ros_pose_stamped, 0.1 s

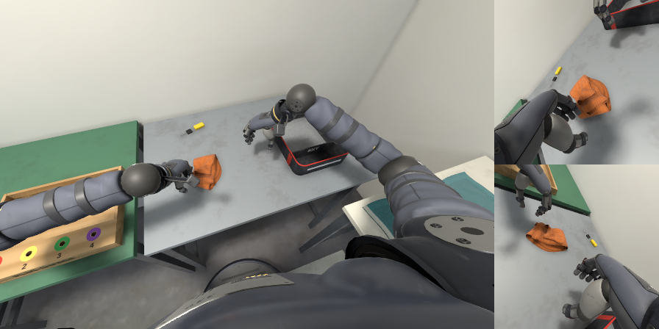R 516 -168 133, -3 -3 -100, 65 76 -4, 58, tips 15 10 125, 21 83 125, 4 83 126, -13 84 122, -28 86 109. L 453 103 81, -1 0 -100, -95 31 1, 33, tips 15 -23 125, 21 -71 125, 4 -71 125, -12 -72 121, -28 -74 109. Head -15 55. Camera 120 -19 606, 55 -15 -82, -26 -97 0
right_pose: {position: {x: 0.5161, y: -0.1682, z: 0.1335}, orientation: {x: -0.347, y: -0.938, z: 0.021, w: 0.007}}
right_gripper: {position: 0.0579}
right_thumb: {thumb_x: 0.0147, thumb_y: 0.0102, thumb_z: 0.1248}
right_index: {index_x: 0.0214, index_y: 0.0829, index_z: 0.1253}
right_middle: {middle_x: 0.0038, middle_y: 0.0831, middle_z: 0.1256}
right_ring: {ring_x: -0.0127, ring_y: 0.0836, ring_z: 0.1217}
right_little: {little_x: -0.0275, little_y: 0.0861, little_z: 0.1094}
left_pose: {position: {x: 0.4529, y: 0.1030, z: 0.0807}, orientation: {x: 0.588, y: -0.809, z: -0.005, w: 0.005}}
left_gripper: {position: 0.0335}
left_thumb: {thumb_x: 0.0150, thumb_y: -0.0226, thumb_z: 0.1246}
left_index: {index_x: 0.0214, index_y: -0.0712, index_z: 0.1252}
left_middle: {middle_x: 0.0038, middle_y: -0.0710, middle_z: 0.1252}
left_ring: {ring_x: -0.0122, ring_y: -0.0719, ring_z: 0.1214}
left_little: {little_x: -0.0276, little_y: -0.0738, little_z: 0.1090}
head: {pan: -0.259, tilt: 0.960}

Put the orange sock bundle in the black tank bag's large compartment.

right_pose: {position: {x: 0.5195, y: -0.1088, z: 0.1263}, orientation: {x: -0.289, y: -0.956, z: 0.043, w: 0.008}}
right_gripper: {position: 0.0581}
right_thumb: {thumb_x: 0.0148, thumb_y: 0.0100, thumb_z: 0.1248}
right_index: {index_x: 0.0214, index_y: 0.0831, index_z: 0.1253}
right_middle: {middle_x: 0.0038, middle_y: 0.0833, middle_z: 0.1256}
right_ring: {ring_x: -0.0126, ring_y: 0.0838, ring_z: 0.1217}
right_little: {little_x: -0.0274, little_y: 0.0861, little_z: 0.1094}
left_pose: {position: {x: 0.4668, y: 0.1469, z: 0.1045}, orientation: {x: 0.577, y: -0.817, z: -0.005, w: 0.005}}
left_gripper: {position: 0.0642}
left_thumb: {thumb_x: 0.0150, thumb_y: -0.0046, thumb_z: 0.1246}
left_index: {index_x: 0.0214, index_y: -0.0892, index_z: 0.1251}
left_middle: {middle_x: 0.0038, middle_y: -0.0870, middle_z: 0.1252}
left_ring: {ring_x: -0.0122, ring_y: -0.0889, ring_z: 0.1214}
left_little: {little_x: -0.0276, little_y: -0.0908, little_z: 0.1090}
